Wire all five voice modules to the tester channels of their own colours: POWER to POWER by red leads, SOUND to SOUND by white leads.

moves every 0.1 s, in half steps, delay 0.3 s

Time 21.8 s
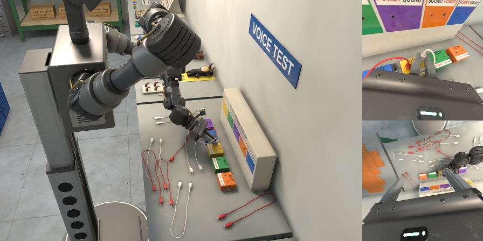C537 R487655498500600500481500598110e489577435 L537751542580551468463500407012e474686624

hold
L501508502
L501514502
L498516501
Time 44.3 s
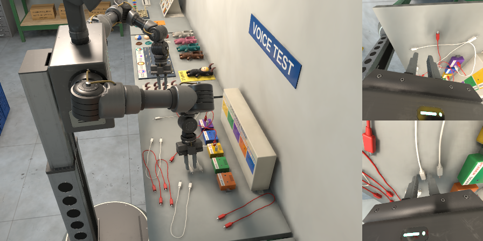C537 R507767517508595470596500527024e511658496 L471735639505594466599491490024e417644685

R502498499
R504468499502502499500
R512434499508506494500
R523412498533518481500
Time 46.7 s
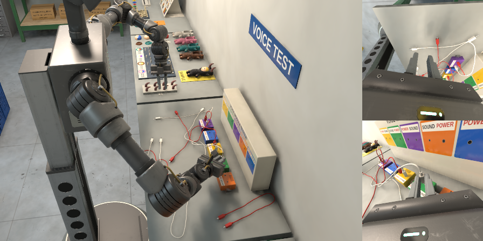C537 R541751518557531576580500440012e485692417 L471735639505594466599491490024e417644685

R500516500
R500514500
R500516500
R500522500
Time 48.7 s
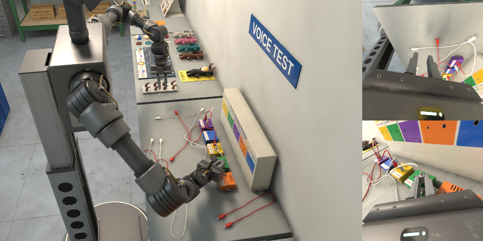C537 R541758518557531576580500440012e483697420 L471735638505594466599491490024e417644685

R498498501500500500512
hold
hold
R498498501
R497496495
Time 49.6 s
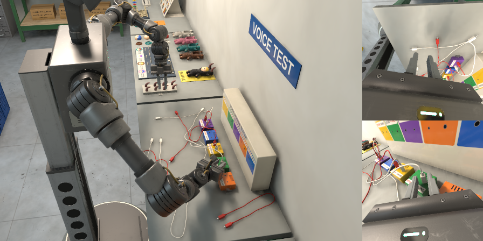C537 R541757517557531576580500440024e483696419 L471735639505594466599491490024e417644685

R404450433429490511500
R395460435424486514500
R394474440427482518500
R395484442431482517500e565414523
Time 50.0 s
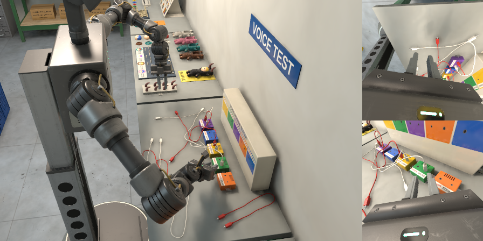C537 R528749505554550568582490443024e481685406 L471735638505594466599491490024e417644685

R397498441433480520500e601412573
R402508442436480521500e629410637
R406518439433478523500e639428696
R406528437430476525500e621452740
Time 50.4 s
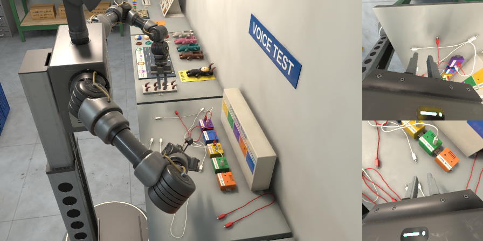C537 R506745494540582542589476461024e487667401 L471735638505594466599491490024e417644685

R411540436428474529500
R417552441429474531500
R433558454438478529500
R454558469452484526500
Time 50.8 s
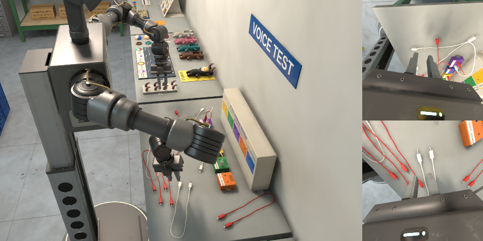C537 R486749482521597508597480487024e511654432 L472735639505594466599491490024e417644685

R473546482469490519500
R488524494
R497506500497498502500
hold
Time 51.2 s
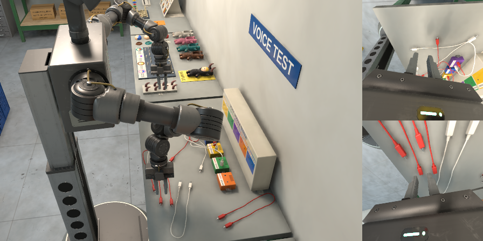C537 R474760474504596473600497505024e515661463 L471735639505594466599491490024e417644685

hold
R502520499
R502538499
R500542497498500501500
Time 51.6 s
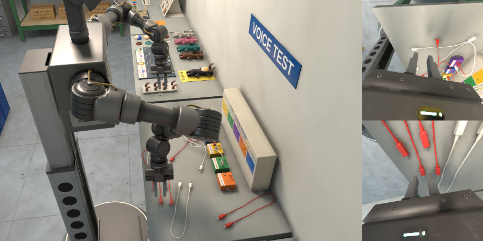C537 R474762474502595470600500506024e514664466 L471735639505594466599491490024e417644685

R500530497500500500476
R500516500
R500506500
hold
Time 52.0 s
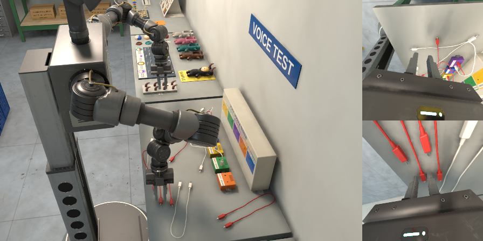C537 R474768474502595469600500506024e513668465 L471735638505594466599491490024e417644685

R501496502
R508470504
R521440509505502497500e518440502
R549420521521508485500
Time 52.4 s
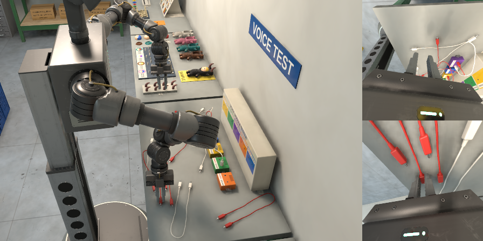C537 R474769474502595469600500506012e513670464 L471735639505594466599491490024e417644685

R572420532540518474500
R592432543558524468500
R603446545566524468500e455480291
R611460546568524469500
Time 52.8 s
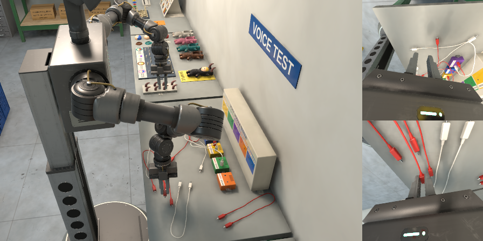C537 R480757477507597478600493503012e516660463 L471735639505594465599491490024e417644685

R614470547570526470500
R620478548571526472500
R624484547572524474500
R628490546576522476500e403572419
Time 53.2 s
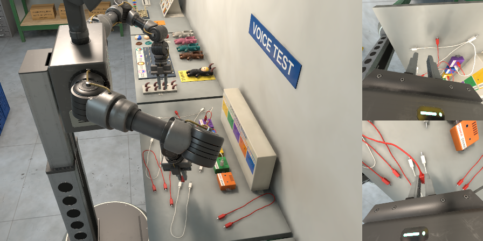C537 R500748486526595517595478479012e509653428 L471735638505594466599491490024e417644685

R626498543579518476500e437572466
R619510540581516479500e461582503
R608520534579514481500e476594532
R575532523561510486500
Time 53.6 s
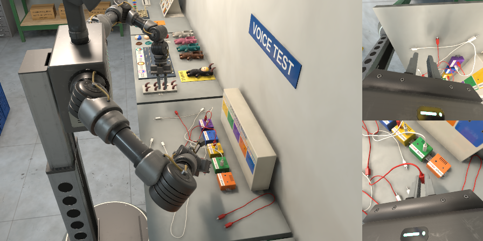C537 R523745496545572552586481453012e488666401 L471735638505594466599491490024e417644686

R544540513542506490500
R517530507524502495500
hold
hold
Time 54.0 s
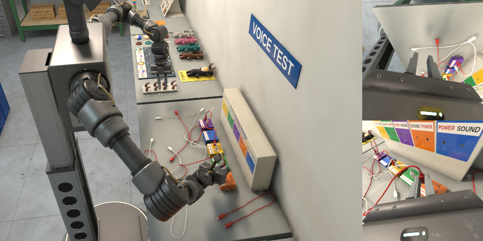C537 R542749502556537574581497441012e483681405 L472735638505594466599491490024e417644685

hold
hold
hold
R500508500
R500514500
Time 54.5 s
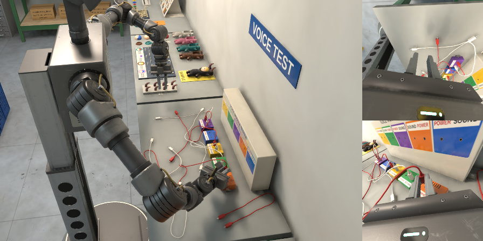C537 R544752502557531576580500440012e482688409 L471735638505594466599491490024e417644685

R500518500
R500516500
R500514500
R500514500
R500520500
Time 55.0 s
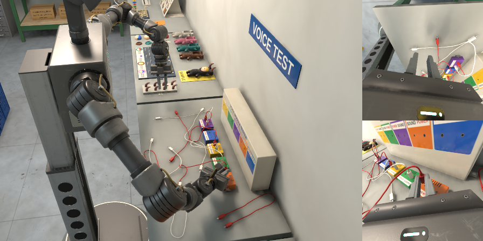C537 R544754503556531577581500441012e482689410 L471735638505594466599491490024e417644685

R500526500
R497532500
R498538501497500502500
hold
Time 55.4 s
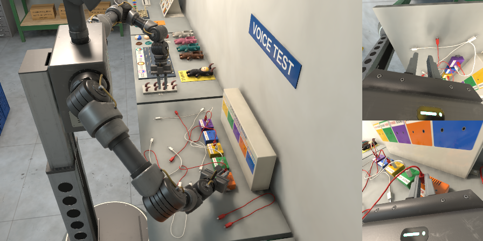C537 R544756503557530577580500441012e481691411 L471735639505594466599491490024e417644685

hold
R500514500
R500502500
R498498501
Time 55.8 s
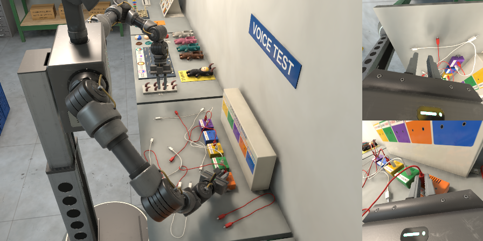C537 R544758503557528577580499440012e481693413 L471735638506594466599490490024e417644685

hold
hold
hold
hold
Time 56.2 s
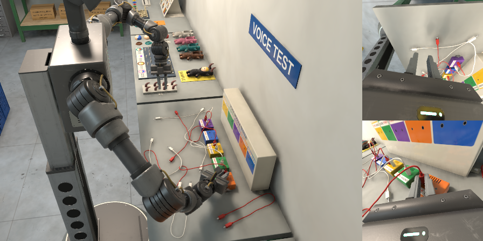C537 R544758503557530577580500440012e481692412 L472735639505594466599491490024e417644685

R497498500500500500512
hold
hold
hold
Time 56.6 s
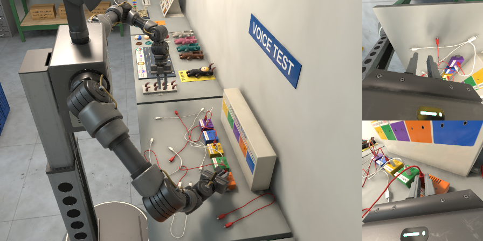C537 R544758503557531576580500440012e481692412 L471735639505594466599491490024e417644685

R491492484 L500488500
R473478458500500503500 L500468500
R454456432502506516500 L500452500
R445434416503514539500 L499450498
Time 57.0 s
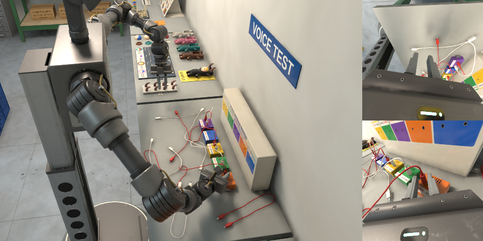C537 R543758503557531576580500440024e481692412 L471735639505594466599491490024e417644685

R445420409506520557500 L498462497
R445418402505526565500
R444426397504530568500 L501494502
R442434394503534567500
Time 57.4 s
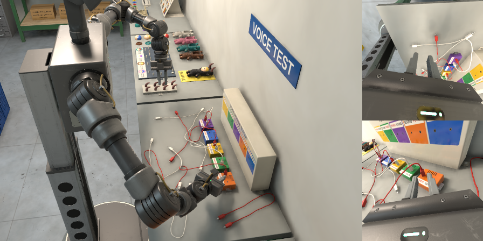C537 R536750491556537574577509437024e476682399 L472728638505594466599491490024e415641686

R440442388503540567500
R438448382500544566500
R437456380497550566500
R437466380495554565500
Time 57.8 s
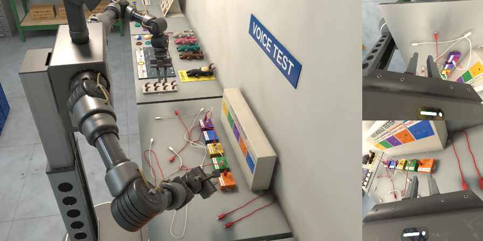C537 R525736472549558565552541425024e465659382 L472725639505594466599491490024e415640686

R440476383492562565500
R444488386489568564500
R453500406488564555500
R467514433488552542500
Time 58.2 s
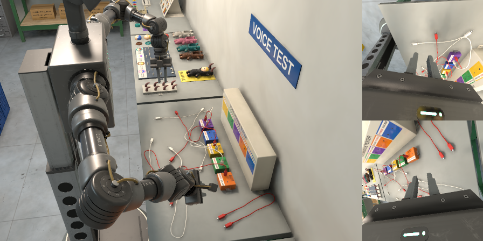C537 R513727449538578550504553415024e448643373 L471725638505594466599491490024e415640686

R482518464492534527500
R494514485
hold
hold
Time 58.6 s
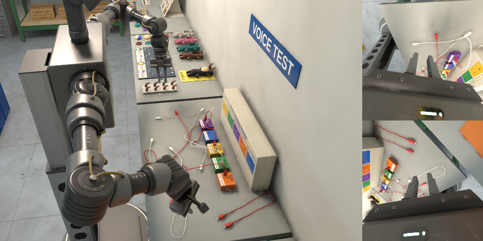C537 R503726430524592531452539421024e443639372 L471725638505594466599491490024e415640686

hold
hold
L502502499
L508506494503500500500
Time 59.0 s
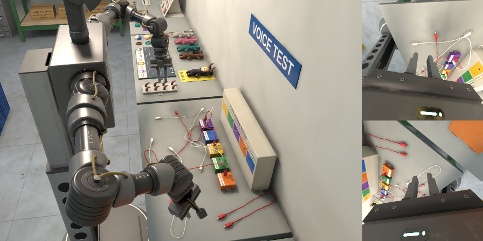C537 R502728428520594528445535424024e444639372 L471725638505594466599491490024e415640686

L517512490504500502500
L526518482507500503500
L536526475507500503500
L542532463508498501500
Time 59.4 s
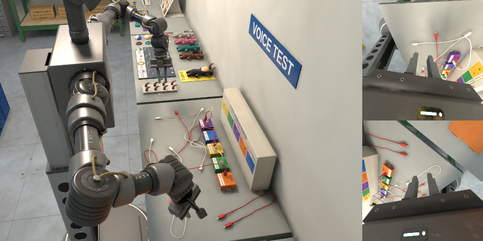C537 R502728428520594528445535424024e444639372 L472725638505594466599491490024e416641686

L549538451508498501500e581530472
L553544436510500500500e591540462
L555552419508500501500e599548452
L556558402507498500500e602556440
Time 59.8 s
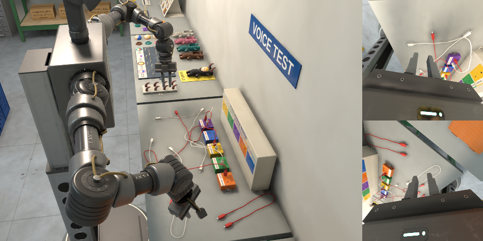C537 R502728428520594528445535424024e444639372 L478730633504595470599493490024e427643683

R500500500 L553562384e600564430
L545564366502496496500e596572417
L535564345499496496500e591580404
L525560331495494496500e581584393
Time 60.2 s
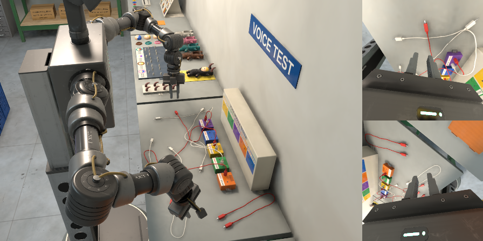C537 R502728428520594528445535424024e444640372 L489740618503597476599495490024e446652674

L514554319493494497500e568588385
L503548307489492498500e557590374
L488538303486490498500e540588373
L476526304484488499500e528582370
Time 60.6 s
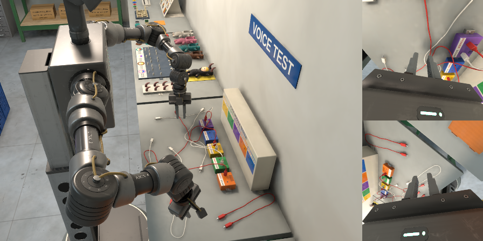C537 R502727428520594528445535424024e444640372 L496753589505597476599493493024e464667656

L466514306483486500500e516576371
L459504318484486502500e507566375
L454496327482486503500e496560380
L455488346483488504500e489550390
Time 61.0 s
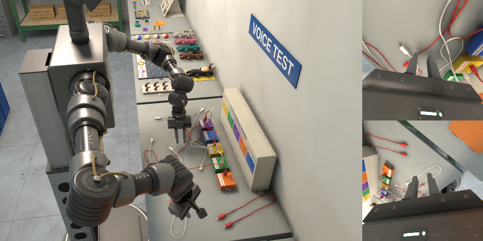C537 R502728428520594528445535424024e444640372 L495761550507595468600492500024e473684630

L456482365483488504500e486540404
L460478384486490505500e485530417
L465478405488490504500e485524430
L471482428491492504500e486516446
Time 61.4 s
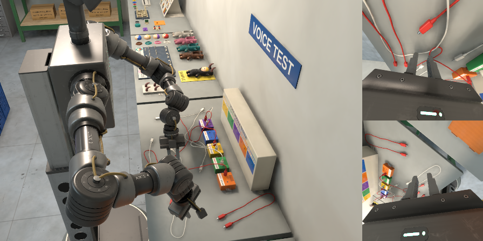C537 R502728428520594528445535424024e444640372 L488761519509591460599494509024e473696606

L481488452494494502500e490512465
L489490474
hold
hold
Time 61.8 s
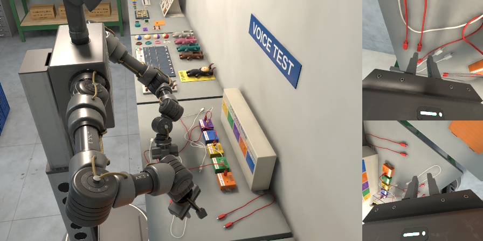C537 R502728428520594528445535424024e444640372 L479757496509587452599499517024e470701591

hold
hold
L500522500
L500542500
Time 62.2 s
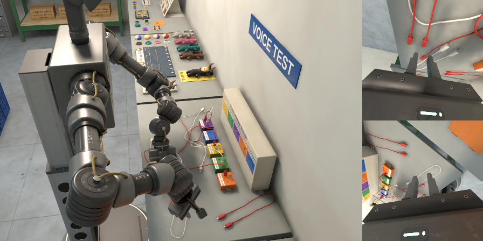C537 R502728428520594528445535424024e444640372 L478756492509587451598500518024e470701589

L498554501501502502500
L498550501
L498540501
L498530501500500500476
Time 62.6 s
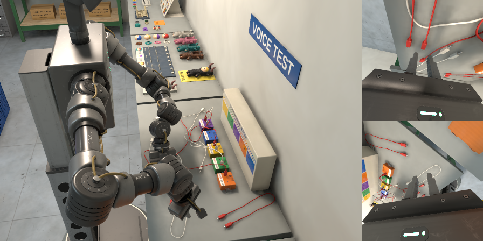C537 R502728428520594528445535424024e444640372 L478760492509587451598500518024e468703589

L501516502
hold
hold
hold
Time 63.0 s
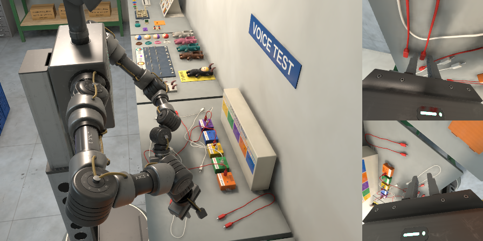C537 R502728428520594528445535424024e444640372 L478768493508587452599500517024e466706589

hold
L500494500
L504466502
L512430506500502497500
L529400516502516482500
